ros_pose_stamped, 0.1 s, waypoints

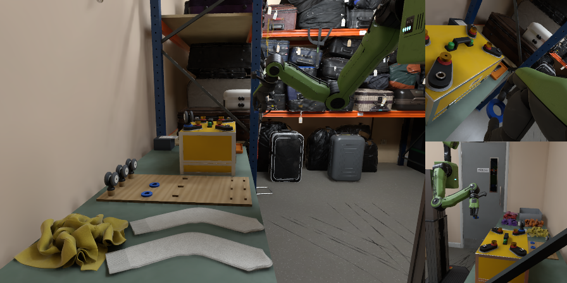R 451 -425 276, 1 -1 -100, 26 -97 1, 20, tips 17 22 107, 17 70 108, 6 45 63, -10 42 56. Base. Camera 576 727 391, 7 -98 -20, -100 -7 0
pose: {position: {x: 0.4507, y: -0.4246, z: 0.2763}, orientation: {x: 0.991, y: 0.131, z: 0.003, w: 0.005}}
gripper: {position: 0.0204}
thumb: {thumb_x: 0.0167, thumb_y: 0.0223, thumb_z: 0.1066}
index: {index_x: 0.0170, index_y: 0.0702, index_z: 0.1081}
middle: {middle_x: 0.0061, middle_y: 0.0451, middle_z: 0.0626}
ring: {ring_x: -0.0100, ring_y: 0.0424, ring_z: 0.0563}
base: {forward: 0.0000, left: 0.0000, turn_left: 0.000}

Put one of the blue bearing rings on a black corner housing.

pose: {position: {x: 0.4559, y: -0.4255, z: 0.2738}, orientation: {x: 0.991, y: 0.133, z: -0.002, w: 0.004}}
gripper: {position: 0.0058}
thumb: {thumb_x: 0.0166, thumb_y: 0.0276, thumb_z: 0.1050}
index: {index_x: 0.0180, index_y: 0.0636, index_z: 0.1059}
middle: {middle_x: 0.0061, middle_y: 0.0451, middle_z: 0.0625}
ring: {ring_x: -0.0100, ring_y: 0.0425, ring_z: 0.0562}
base: {forward: 0.0193, left: 0.0000, turn_left: 0.000}
